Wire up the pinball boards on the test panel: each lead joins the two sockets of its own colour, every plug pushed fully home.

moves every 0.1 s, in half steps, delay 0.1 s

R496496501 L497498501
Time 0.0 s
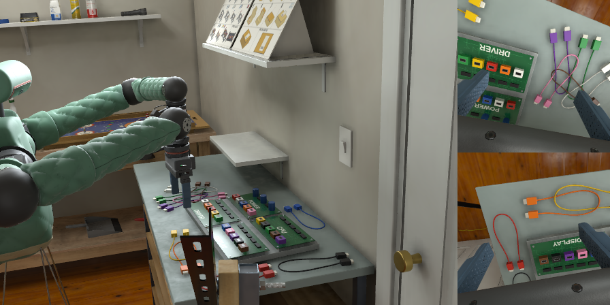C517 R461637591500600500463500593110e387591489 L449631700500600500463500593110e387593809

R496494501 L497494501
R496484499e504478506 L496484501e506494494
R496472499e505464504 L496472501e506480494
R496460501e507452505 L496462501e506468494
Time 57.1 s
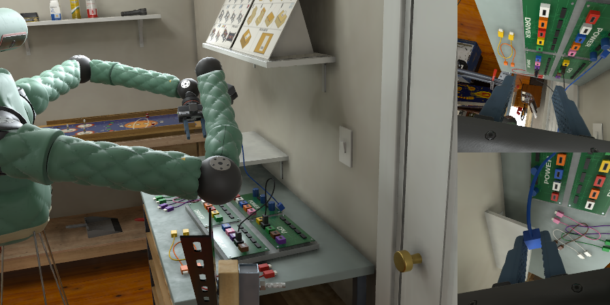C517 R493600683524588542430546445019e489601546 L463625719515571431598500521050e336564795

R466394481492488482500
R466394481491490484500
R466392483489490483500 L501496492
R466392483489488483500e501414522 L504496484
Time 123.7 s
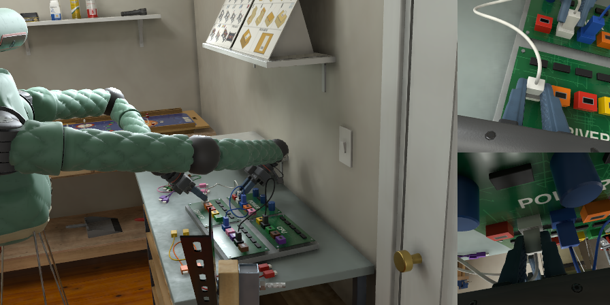C517 R499678701432569475534500406019e473609608 L469678700566571524534500406019e367598786

R495494496500500500500
hold
hold
hold
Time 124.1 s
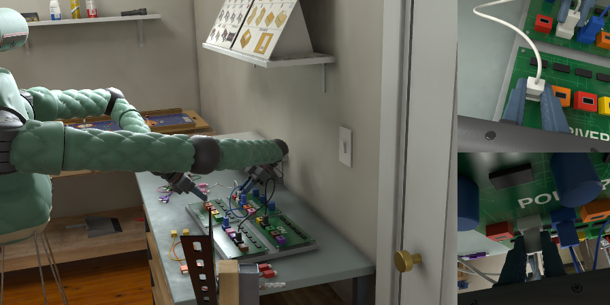C517 R499678701432569475534500406019e473609607 L469678700566571524534500406019e367598786

R494494494
hold
hold
hold
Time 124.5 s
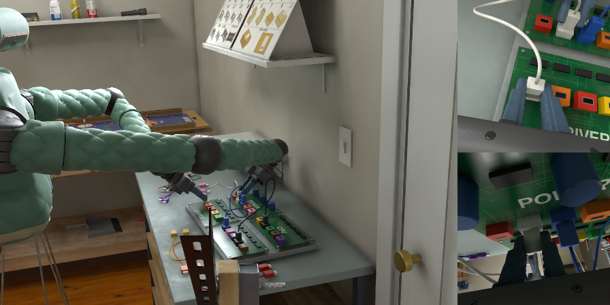C517 R499678701432569475534500406019e474608606 L469678700566571524534500406019e367598786

R495494496500500500510 L496498499502500501510
R495494496499500502507 L496498499502500501507
hold
L499498497
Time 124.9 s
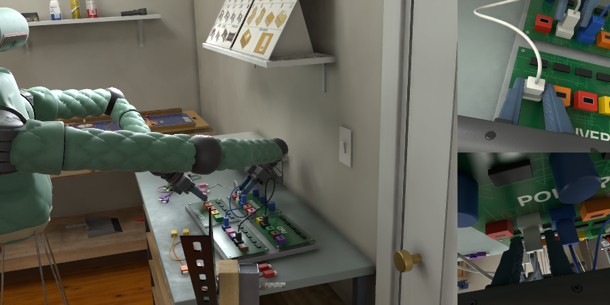C517 R499678700432569475534500406026e474608606 L468678700566571524534500406026e367598786

hold
R499496496 L497496497
R501490496501500498500 L491492495
R503472499 L482480491
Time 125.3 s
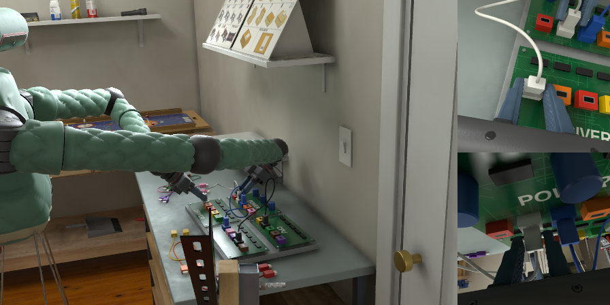C517 R499678701432569475534500406026e473608607 L468678700566571524534500406026e367598786

R504452499499500497500 L469464487
R506434500499504491500 L462450482499502502500
R504424499500508483500 L462438482499504508500e488464509
R507422498500510477500 L471432487502508518500e495444509
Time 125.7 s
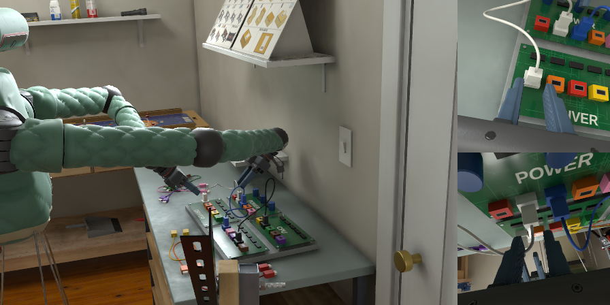C517 R501667701435572476532498405026e475603605 L461670698565572523533500406026e364596788

R505422498499512472500 L483426489502512524500e499440504
R505422498501516468500 L488424491502514529500e501438503
R506420500501518468500 L489422494501516532500
R504426499502518471500 L489422494501518532500
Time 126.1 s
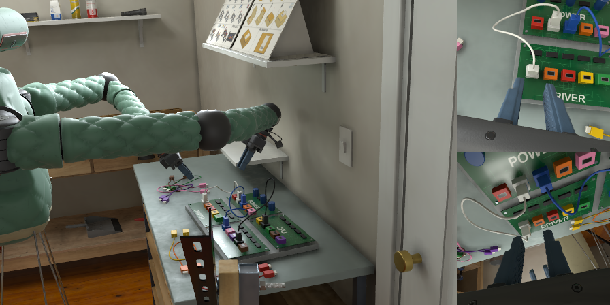C517 R503648702453586483519491402026e482584593 L457652696550584518522508403026e363579789

R500426500505518474500 L491422497499518532496e501440498
R494438498506520483500 L491424507498520529500e489446500
R489452494508524495500 L489430524499524525492e472460507
R483466494509528503500 L489446547500528519500e450480514
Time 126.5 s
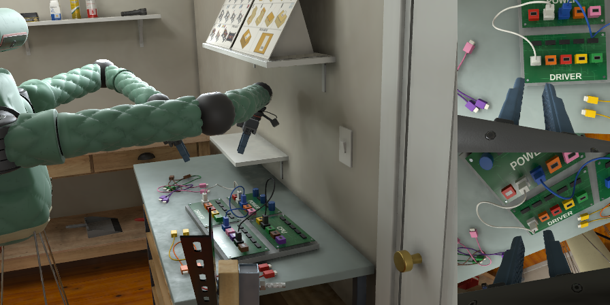C517 R502635702463593493502493400026e485574584 L455636699533594511503511401018e359567790

R479472493511530510503 L491460573500532513500e429496519
R476480491512530513500 L489478590500534511500e420510522
R473478492512528515506 L490490594501534509500e426512518
R472480490511528517500 L490502594500536506500
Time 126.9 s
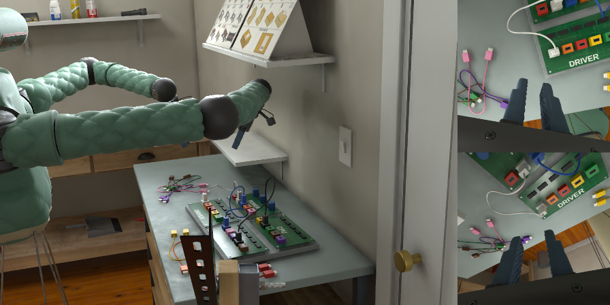C517 R497630701456589510480501402035e488576572 L453630717527596503478510403018e341567794

R471484487510530519507 L490510592500536506500
R471486485510528520500 L491526584500536506500
R472484488509528522506 L494546576500536506500
R472486488509526522500 L493558572498536506500e480524503
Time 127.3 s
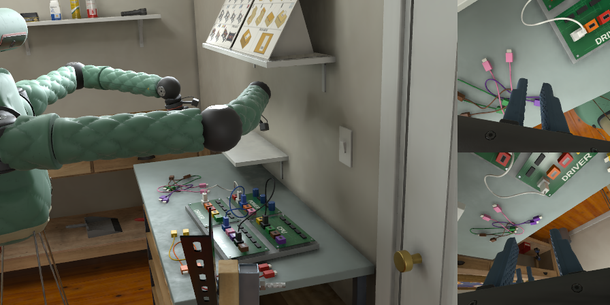C517 R492627699448582525461503408048e489580563 L452635735523597496455507411018e330571796

R472488488507524522500 L491564571499536504500e482518502
R476488489506520519500 L492566569497536501500
R484492492503512514500 L490566569497536503500
R491490497504506508500 L490566569497536503500
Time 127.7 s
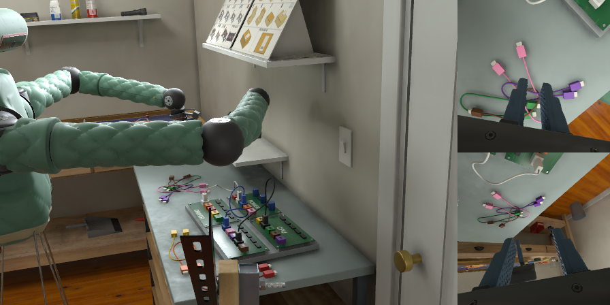C517 R487625697441572538446500416048e490586552 L450652753517598487430503429018e321577797

R495494496501502503503 L493568568496536501500
L491570565496536501500
L491570561496534499500
L492572550496532499500e528516499
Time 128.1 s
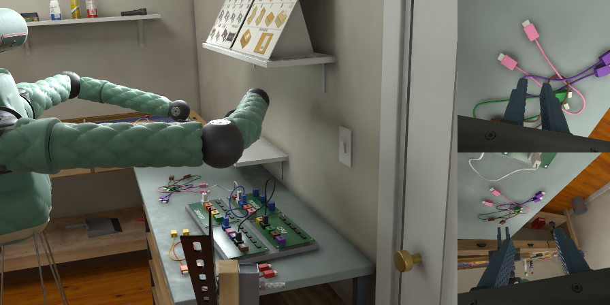C517 R486625697441571539445500417051e490586551 L449668768512597480413500451018e320582797

L495570538496526499500
L498552523498516499500
L497536509500508500500
L497518501
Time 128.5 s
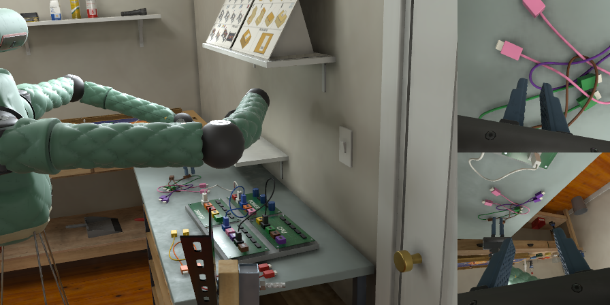C517 R486625697441571539445500417051e490587551 L448681774509597476407499463018e323584797

hold
hold
hold
L499498497
L502504494
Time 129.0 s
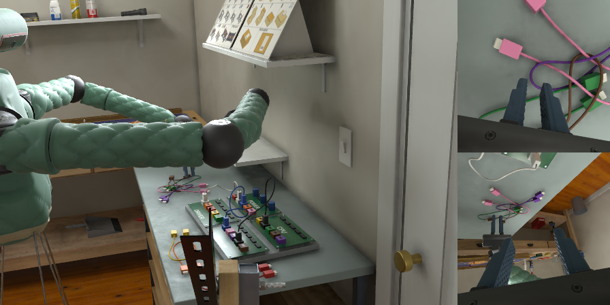C517 R486625697441571539445500417051e490587551 L448682774509597476407500463018e324585797

L505514491
L507524488
L505532487
L503526492
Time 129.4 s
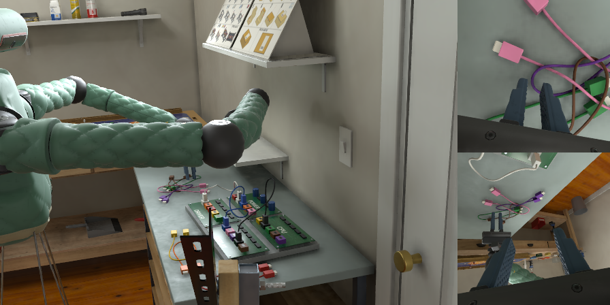C517 R486625697441571539445500417051e490587551 L449686773509597476407500463018e326586797

L499516496
L499508497
L499504497
hold
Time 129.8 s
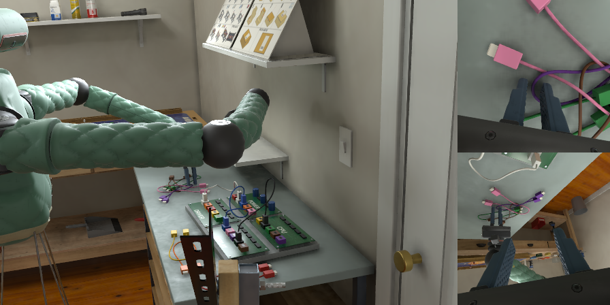C517 R486625697441571539445500417051e490587551 L450691772509597476407500463018e328588797

hold
L499496497500500500482
hold
hold
hold
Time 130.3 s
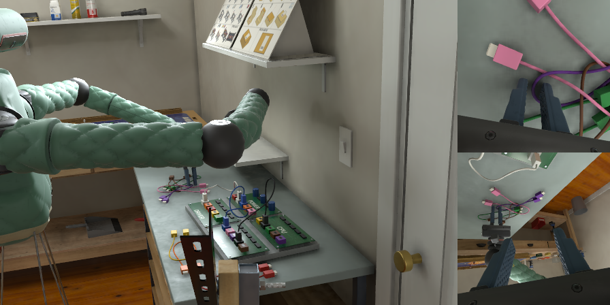C517 R486625697441571539445500417051e490587551 L450691772509597476407500463012e328588797

hold
L499490497
L502486494
L507478492
